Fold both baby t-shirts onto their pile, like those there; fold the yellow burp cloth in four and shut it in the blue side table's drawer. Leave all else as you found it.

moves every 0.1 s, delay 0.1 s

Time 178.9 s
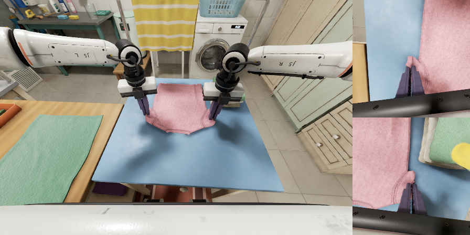C551 R540604333500600501600500496005e601521293 L465604340500600500598500517004e406517296 E500552

R500503500499500505500 L506489499
R500502499500500506500 L508485500500502499500
R500502499500500507500 L509484501499503499500e506490500
R500502500500500507500 L511485500
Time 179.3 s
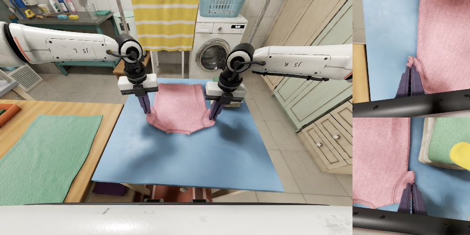C551 R540604333494600500600506496004e605523291 L467600339501600500599499515004e407516296 E500552

R500501500500499506500 L513486500500502499500
R500501500500500506500 L514488499500502499500
R499501500500500507500 L515489500500502499500
R500500500500500507500e511502491 L518490500500503499500
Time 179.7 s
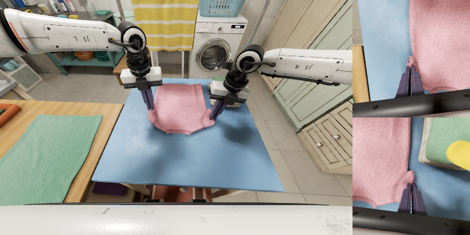C551 R540604333484599501599516496004e609525288 L472594339502600500599498512004e411512296 E500552

R500500500500500507500 L518492500
R500500500500500506500 L518494499500502499500
R500500500500500506500 L519496499501502499500
R500499499501500507495 L519498500501503499500
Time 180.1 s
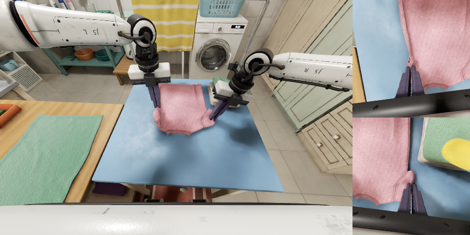C551 R540604333474597501597526496004e613527284 L480590339503600499600497508004e416511298 E500552

R500499500501500506500 L519500500500503499500
R500500500500500504500 L518502499500502499500
L517503499500502499500
L517505500500502499500
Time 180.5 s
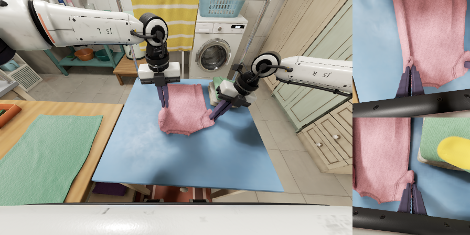C551 R540604333466594501594534496004e617529281 L488590339504600500600496504004e422511300 E500552

L516507500500502499500
L515509499500502499500
L513510500500502499500
L512512500501503499500
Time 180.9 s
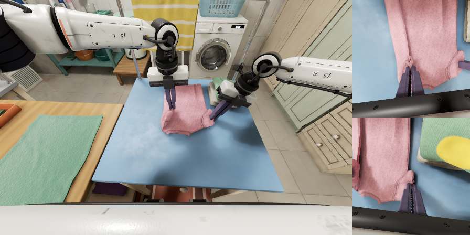C551 R540604333466594501594534496003e617529281 L496593338506600499600494501004e428514301 E500552

L510513500501503499500
L508513499500502499500
L506513500500502499500
L504509500
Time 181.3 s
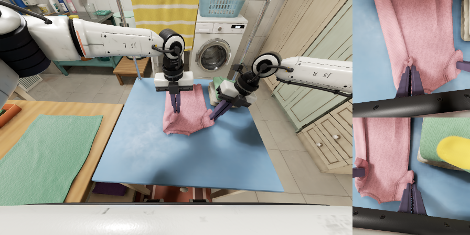C551 R540604333466594501594534496003e617529281 L500598338507600500600493497004e431517303 E500552

hold
hold
hold
L501500500500500500505
L502501500500500500510
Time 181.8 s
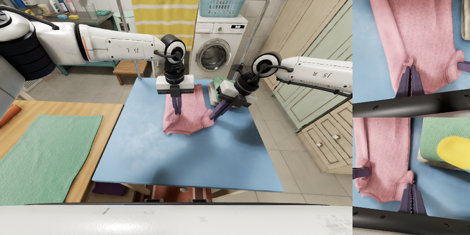C551 R540604333466594501594534496003e617529281 L501601338507600500600493496004e432518303 E500552

L503501500
L503501500500500500505
L503501499
L504500500500500500505
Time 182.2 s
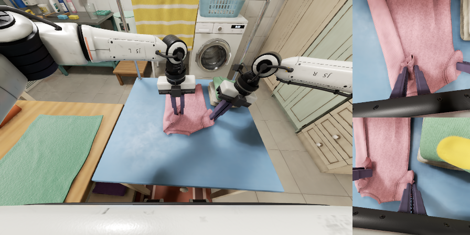C551 R540604333466594501594534496003e617529281 L502601338507600500600493496019e433519303 E500552

L504499500
L504499500
L504499500
L504498499
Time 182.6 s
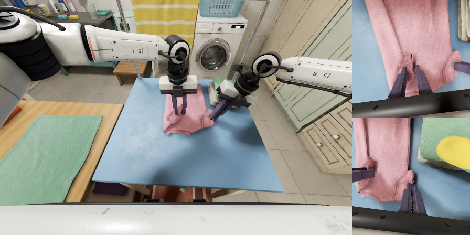C551 R540604333466594501594534496003e617529281 L504601338507600500600493496024e434519303 E500552

L504497499
L503496500
L501492500
L499487500
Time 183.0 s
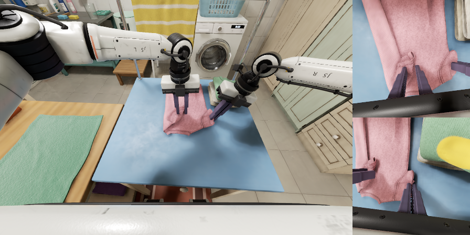C551 R540604333466594501594534496003e617529281 L506600338507600500600493496024e436518303 E500552

L498484499
L497484499
L492484498500503499500
L486484497500506498503
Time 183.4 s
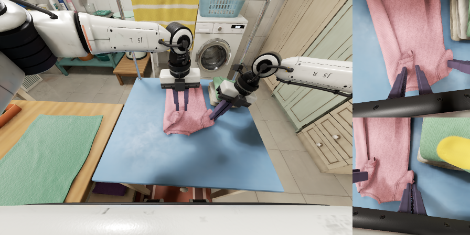C551 R540604333466594501594534496003e617529281 L505593338507600500600493496024e434515303 E500552

L483485496500506498500
L485486496500506498500
L491491498500504499500
hold
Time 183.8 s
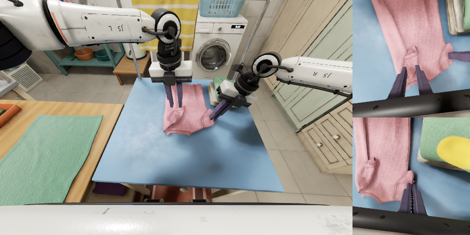C551 R540604333466594501594534496003e617529281 L499586336511599500599490487027e426512301 E500552

hold
hold
hold
hold
R497493500500500499500 L491499497501505498500
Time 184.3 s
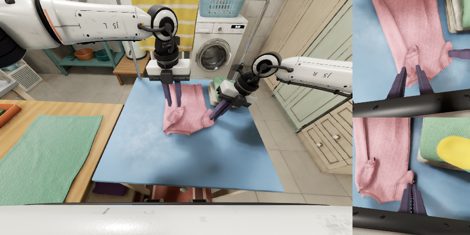C551 R540604333466594501594534496003e617529281 L498586336511599499598489486027e425512300 E500552

R494487500500500498500 L482498494501509497500
R491484500500500497500 L477498493502510496500
R491485501 L478499493502511496500
R490486501499500498500 L479499493501511497500
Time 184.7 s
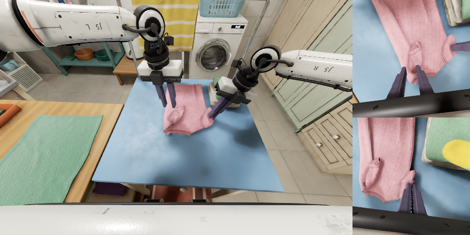C551 R538599333469595501595532496003e615526283 L491585334515599500596486475027e416512298 E500552

R488487501500500498500 L479498493501510497503
R486488501500500498500 L478498493501510497500
R484489501500500498500 L479499493502511496500
R483490502500500498500 L481499494502511496500e477503487
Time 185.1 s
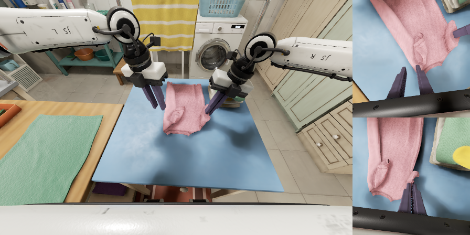C551 R532593333471596501596529496003e610523286 L482584331520598500590482459027e403514293 E500552

R483492501500500498500 L483499494501510497500
R482494501500500498500 L487500493501510498500
R482496502500500498500 L492501493502511499500
R482498502500500498500e482493510 L495501494503511499500
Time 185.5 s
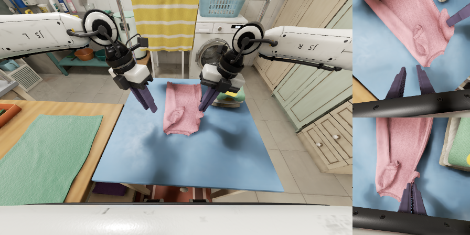C551 R524590334475597501597525496003e603520291 L474584328525597499580479445030e394516288 E500552

R482500501500500498500e482493509 L497501494503511499500
R482502501500500498500 L498502494503511498500
R483504501500500498500 L498502494503511498500
R484506501500500498500 L498502493503510499500
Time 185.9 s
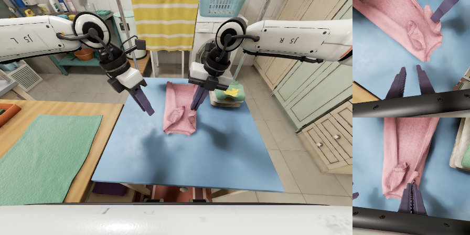C551 R516589334478598500598522496003e595517296 L473584325527596499569480430030e391518286 E500552

R485508501500500498500 L499501493503510499500
R485509501500500498500 L499501494503511499500
R486510501500500498500 L498502494503511499500
R489512501501500498500 L498502494502511498500
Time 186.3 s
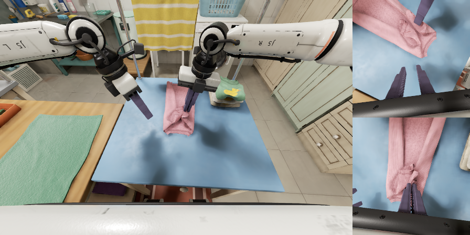C551 R509592335482598500598518496003e587518299 L472585322528596500556483419030e388519284 E500552

R491513501501500498500 L498502494502510498500
R492514500500500498500 L498502494503510499500
R493513500500500498500 L498501494503510499500
R497508501500500499500 L499500496502506499500
